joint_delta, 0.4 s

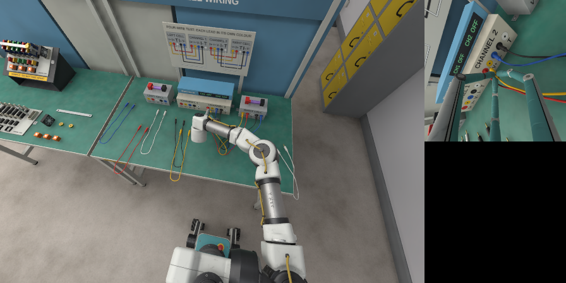R joints 100 -8 -114 61 -136 59 93, 810 167 58, 84 0 -55, -55 0 -84, 5, tips 0 -7 198, 9 5 199, -8 4 199. Torso joints 278. Base. Camera 128 11 985, 47 10 -88, 20 -98 0

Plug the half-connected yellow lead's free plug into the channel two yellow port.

R488496498481492487498495t500501500i495499498m504498498 B500500500
